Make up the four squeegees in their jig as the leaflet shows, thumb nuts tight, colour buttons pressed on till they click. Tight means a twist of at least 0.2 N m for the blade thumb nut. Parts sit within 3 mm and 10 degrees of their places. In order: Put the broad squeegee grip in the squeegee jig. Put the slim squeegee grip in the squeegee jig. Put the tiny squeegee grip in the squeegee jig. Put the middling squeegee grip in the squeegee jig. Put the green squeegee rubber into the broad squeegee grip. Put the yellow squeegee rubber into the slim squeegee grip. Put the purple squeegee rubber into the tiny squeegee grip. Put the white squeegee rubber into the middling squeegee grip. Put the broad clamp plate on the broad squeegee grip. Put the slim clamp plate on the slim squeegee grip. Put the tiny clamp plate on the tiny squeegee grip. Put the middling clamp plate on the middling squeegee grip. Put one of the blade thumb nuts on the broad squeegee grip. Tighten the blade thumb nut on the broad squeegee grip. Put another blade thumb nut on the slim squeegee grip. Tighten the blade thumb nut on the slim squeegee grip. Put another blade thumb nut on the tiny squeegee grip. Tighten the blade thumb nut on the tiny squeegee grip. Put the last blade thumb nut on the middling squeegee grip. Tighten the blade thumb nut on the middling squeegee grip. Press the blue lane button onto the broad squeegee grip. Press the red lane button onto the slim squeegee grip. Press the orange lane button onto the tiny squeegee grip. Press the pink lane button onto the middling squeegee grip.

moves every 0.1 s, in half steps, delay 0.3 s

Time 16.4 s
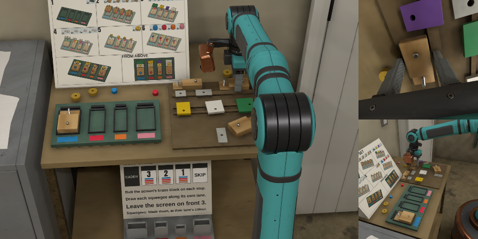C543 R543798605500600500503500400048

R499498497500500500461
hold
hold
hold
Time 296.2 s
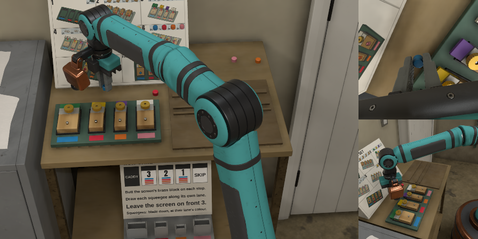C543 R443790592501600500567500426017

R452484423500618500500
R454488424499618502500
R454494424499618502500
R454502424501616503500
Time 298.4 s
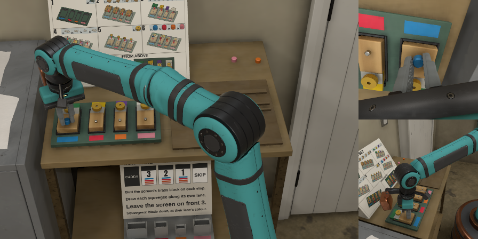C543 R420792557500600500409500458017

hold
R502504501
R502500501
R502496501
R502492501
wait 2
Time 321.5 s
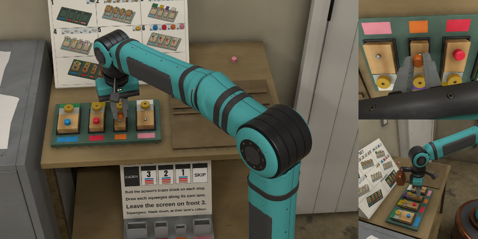C543 R457788560500600500403500474017

R631508498532500511500
R635520498534500512500
R631532498534500512500
R624540498532500511500
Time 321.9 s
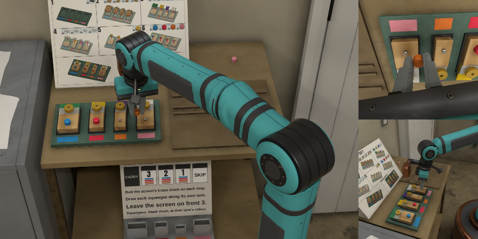C543 R469785560496599510403498474017

R598546498525500508500
R568546498517500505500
R535540499
R515528500504500500500
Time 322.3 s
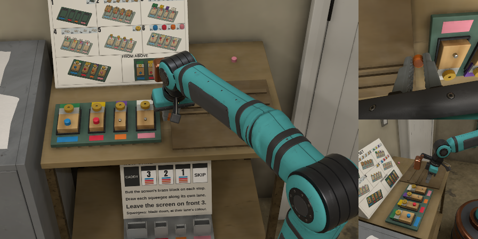C543 R494791560487594531404495473017

R505518498
R501510498
hold
hold
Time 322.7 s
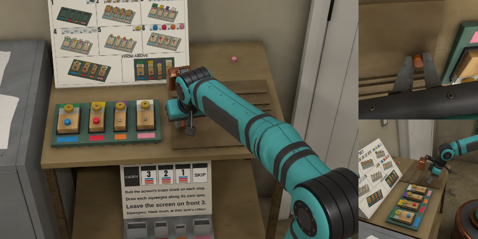C543 R501798560485592536404495473017

hold
hold
R501500498
R499500497
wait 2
R501500498500500500515
R501500498500500500510
hold
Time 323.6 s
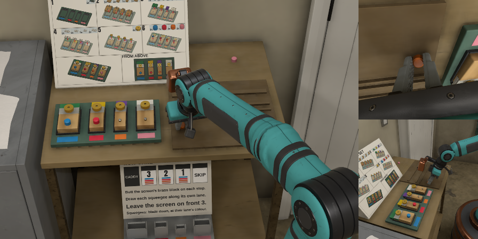C543 R501799560486592536404496473017

hold
hold
hold
R504478491
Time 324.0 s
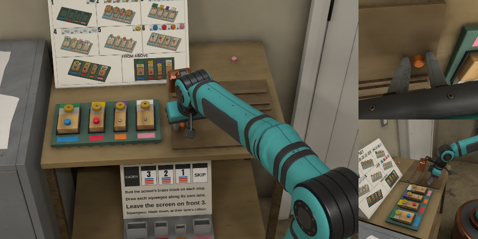C543 R501799560486592536404496473027

R504462484496502498500
R503458488475506492500
R501474498454510485500
R497490507441512480500
R497494507443510481500
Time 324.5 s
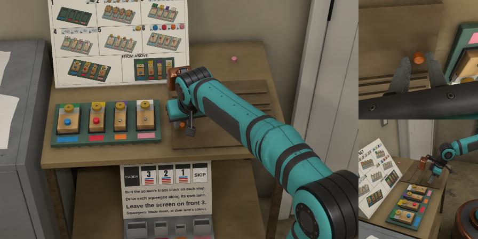C543 R501796559486592536404496473027

R499494502462506486500
hold
R502498496494502498500
hold
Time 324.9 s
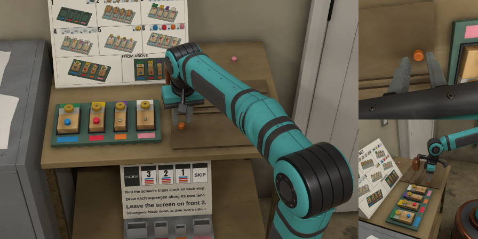C543 R501793559498600505402499481027

hold
R498504504
R500508504
R500514506
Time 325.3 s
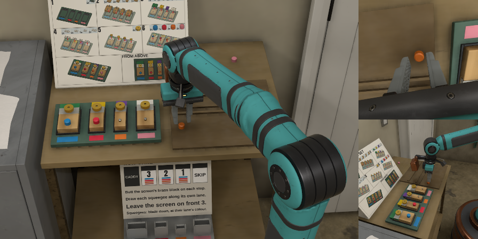C543 R501793559500600500402500482027

R500516504
R499520502
R500524500
R501522498
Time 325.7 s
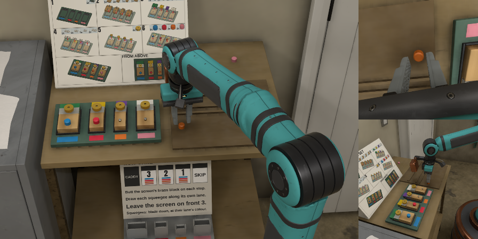C543 R501795560500600500402500482027

R501516498
hold
hold
hold
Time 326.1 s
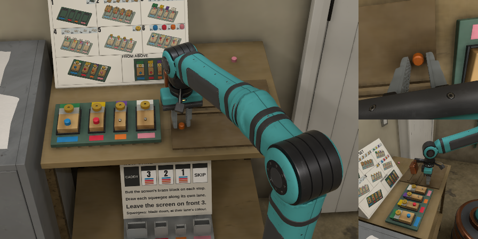C543 R500799560500600500402500482027

R501498498500500500473
hold
hold
hold
hold
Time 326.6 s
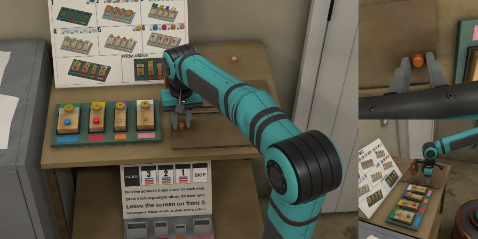C543 R500800560500600500402500482017

hold
R501492498
R498486499
R486466498
R466450499
R430440497
R399440497
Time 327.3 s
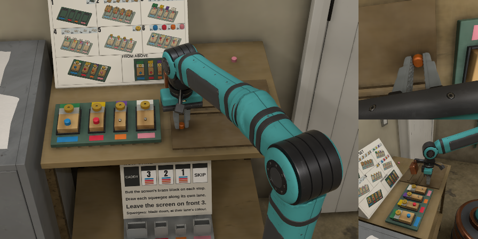C543 R500799560500600500402500482017

R373450497
R363462497
R360480498
R364496497
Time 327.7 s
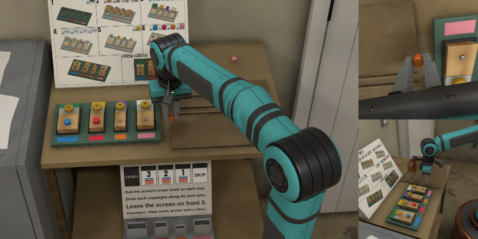C543 R490790560500600500402501482017

R395516497
R430528497
R467524497
hold
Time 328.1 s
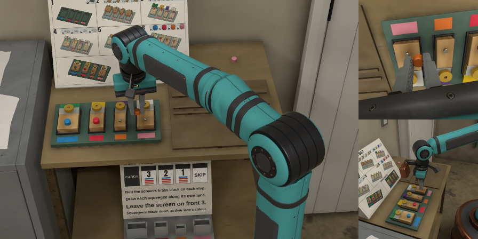C543 R466785560501600500402501482017

hold
R503498499
hold
hold
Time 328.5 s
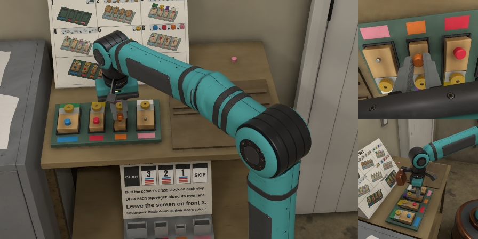C543 R457790559500600500402500482017

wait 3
R503496499
hold
hold
R502500501
R500504500
R500508500
R501512498
R503512499
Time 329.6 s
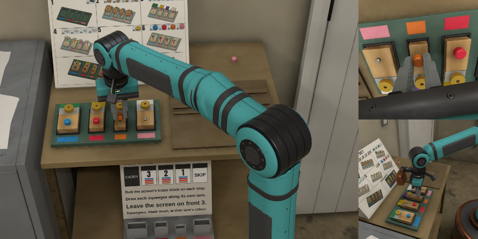C543 R457790560500600500402500482017

R503512499
R503512499
R503508499
hold
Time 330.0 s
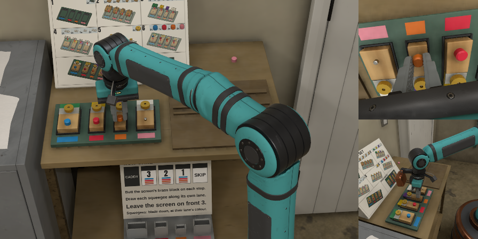C543 R457792560500600500402500482017

hold
R502502501
R502498501
R502494501
R502490501
hold
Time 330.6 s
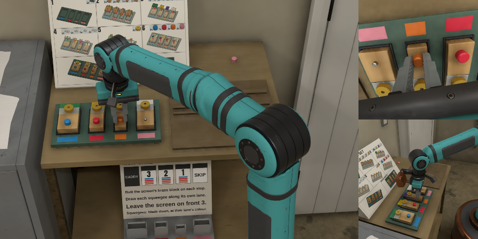C543 R457793560500600500402500482017

hold
hold
R503500499500498500500
R503504499500496500500
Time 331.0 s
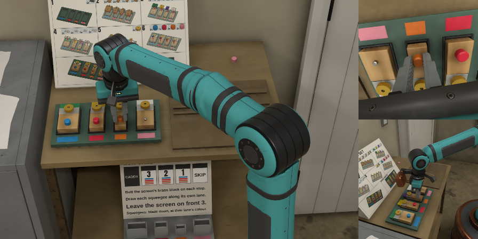C543 R457792560500600500402500482017

hold
hold
hold
R503500499500500500514
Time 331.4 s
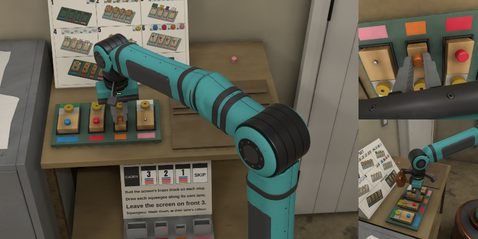C543 R457792560500600500402500481017

R503500499500500500510
hold
R501498498
hold
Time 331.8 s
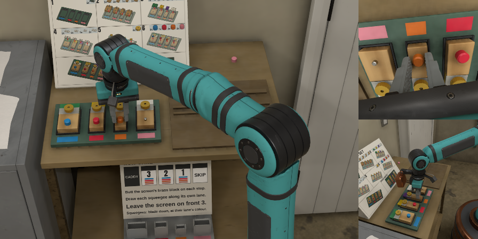C543 R457792560500600500402500480023

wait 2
R503480499
R507462499
R533452503502494501500
R566456508502486501500
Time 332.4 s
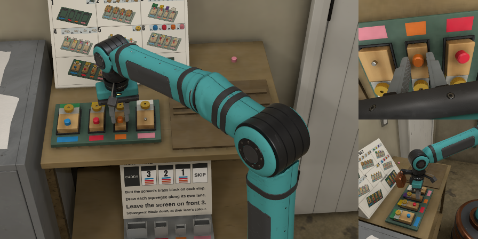C543 R457793560500600500402500480027

R603468517500478500500
R625478527500472500500
R636488537500468500500
R639492547500466500500
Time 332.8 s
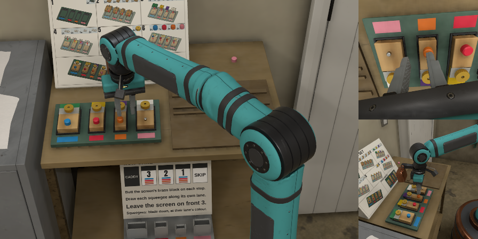C543 R463786561500600500403500476027

R637496557501466498500
R633498566501464498500
R628500573501464498500
R622502581501464498500
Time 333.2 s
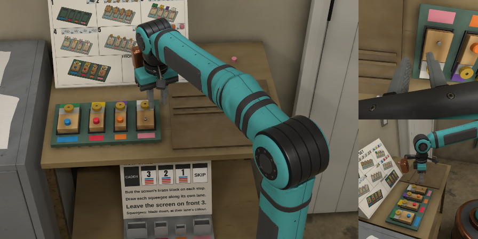C543 R483784566499600500408499460027

R616504590501464498500
R610508596501462498500
R602510603501462498500
R595510609501464498500
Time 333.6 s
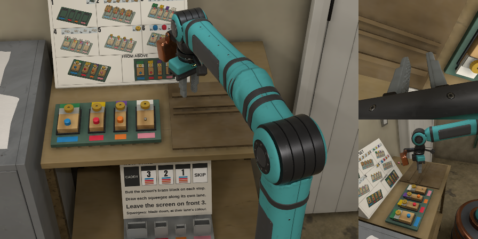C543 R506784579499600500419499441027

R589512618501464498500
R582514621501464498500
R572516623503466499500
R563518624503468499500
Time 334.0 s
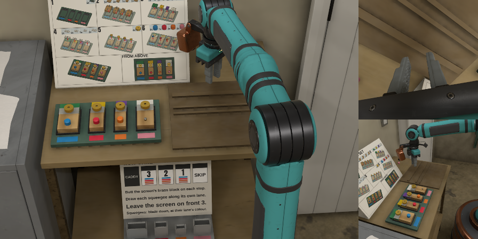C543 R524785596500600499434499425027

R553522628503468499500
R544526627501470498500
R531530606500476500500
R520528578500484500500
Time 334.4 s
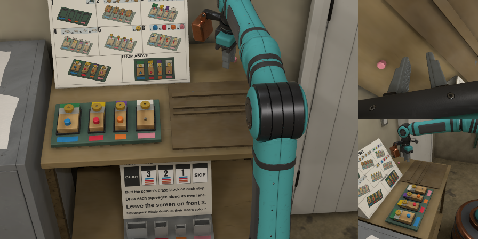C543 R538789621500600500453500412027

R508518542502490501500
hold
hold
R499498497501500498500
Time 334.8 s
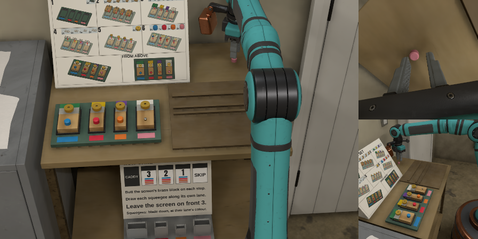C543 R544794639499600499466499406027

R499498497
hold
R499498497
R499508497
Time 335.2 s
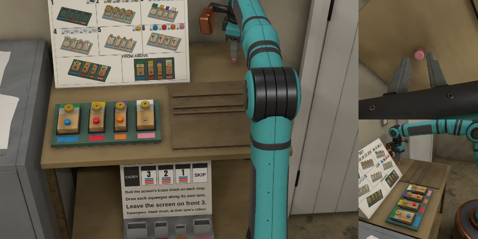C543 R544795640500600500468500405027

R499520497
R499528497
R499528497
R499520497
R499512497
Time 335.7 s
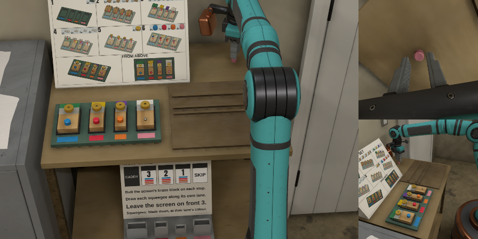C543 R544796640500600500468500405027

R498504499
hold
R499498497
R499498497500500500473
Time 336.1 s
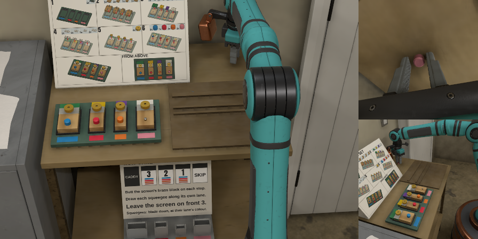C543 R544801640500600500468500405027

hold
hold
hold
hold
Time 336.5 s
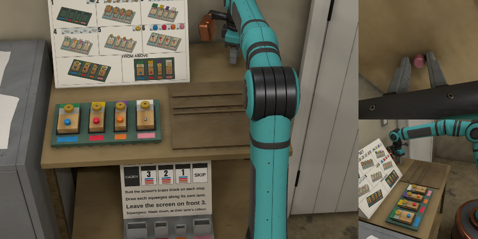C543 R544801640500600500468500405019

hold
hold
hold
R497496497
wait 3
R499492497
R500486494
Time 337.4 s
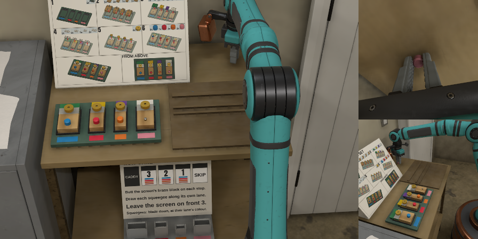C543 R544801640500600500468500405017

R509480478500502500500
R516474457500506500500
R507466421500514500500
R487460391500522500500
R457458376500528500500
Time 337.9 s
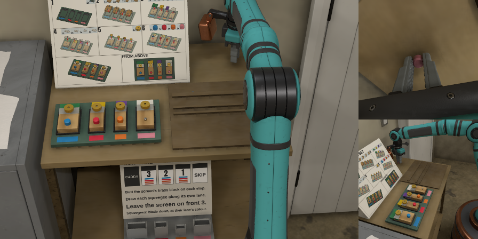C543 R544800638500600500467500406017

R435462375500532500500
R416470385500534500500
R407474390500536500500
R399476395500536500500
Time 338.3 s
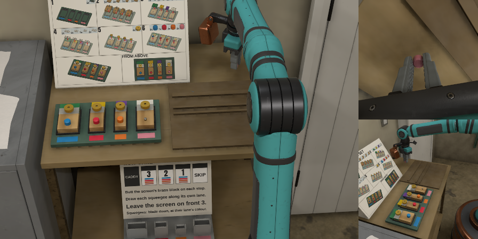C543 R543794623500600500457500410017

R395478398499536502500
R392482401499536502500
R391482402499536502500
R389486404499534502500
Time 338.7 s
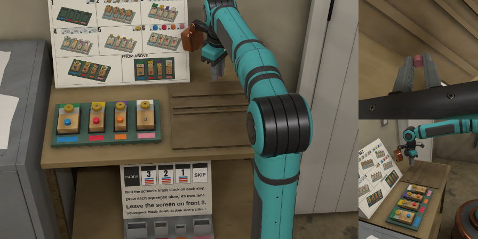C543 R525789601501600501437501423017

R387486407499534502500
R386490409499534502500
R384492410499536502500
R384500410499536502500
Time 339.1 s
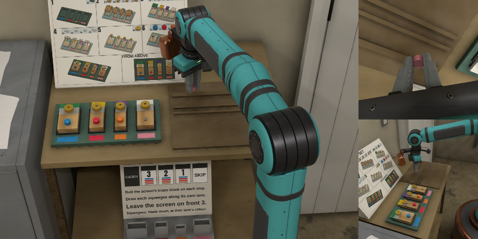C543 R506787584501600500422501438017

R386506415499534502500
R406514430499528502500
R430520449499520502500
R462516471499512502500
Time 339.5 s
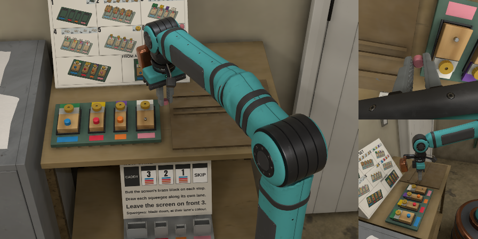C543 R489786571500600501411501454017

hold
hold
hold
hold
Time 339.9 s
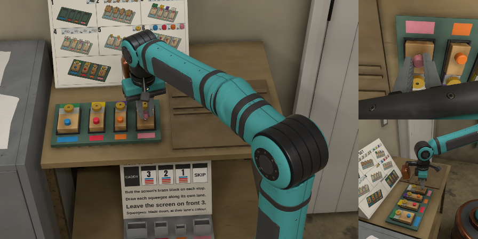C543 R475789561500600500406500467017

R501498498
hold
R503498499
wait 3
R501494498
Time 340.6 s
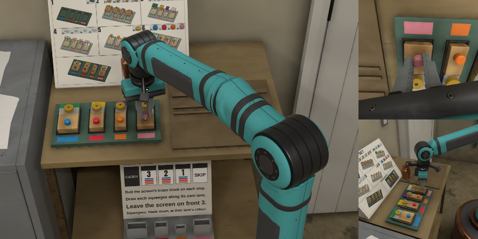C543 R475789560500600500405500468017

R501490498502500501500
R502492496519500506500
R502496494537500511500
R503498493537500511500
hold
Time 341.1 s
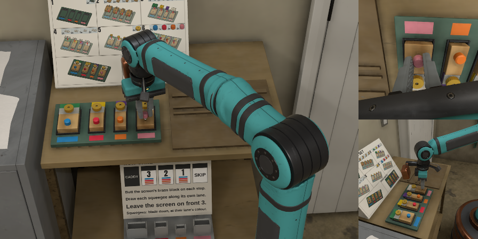C543 R475789560500600500405500468017

hold
R500500500
hold
hold
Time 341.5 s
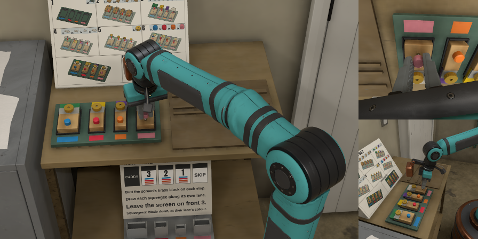C543 R475788560494598518405501468017

hold
R501502498
R502506496
R502510496
R503512497
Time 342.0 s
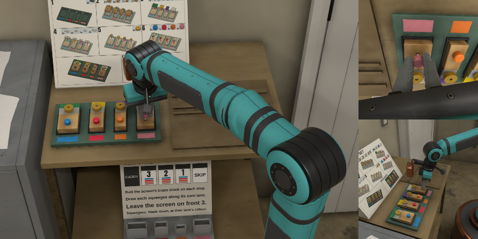C543 R475789560494598518405501468017

R503512499
R502512501
R500508500
R501510498
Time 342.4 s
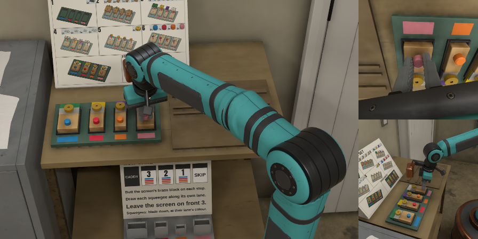C543 R475790560494598518405501468017

hold
hold
R502498496
R501494498
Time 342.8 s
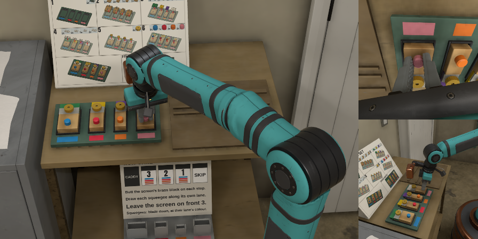C543 R475792560494598519405501468017

R501490498
R501488498
hold
hold
hold
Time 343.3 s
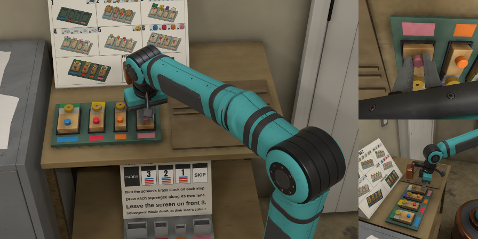C543 R475792560494598518405501468017

hold
R503488499
R503482499
R503482499
R501490498
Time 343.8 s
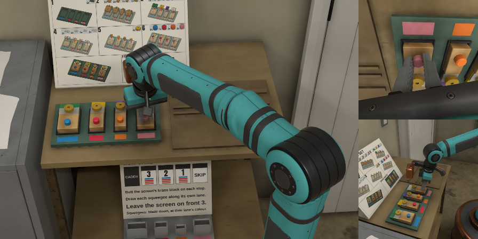C543 R475791560494598518405501468017

hold
hold
hold
R502500496
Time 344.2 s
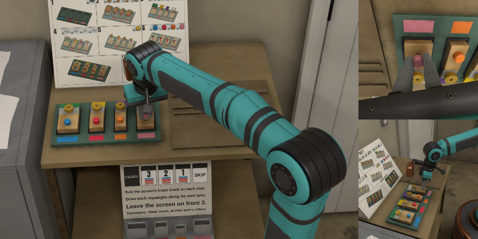C543 R475789560494598518405501468017

R502504496
R502508496
R501512498
R501512498
R501512498
R503512499
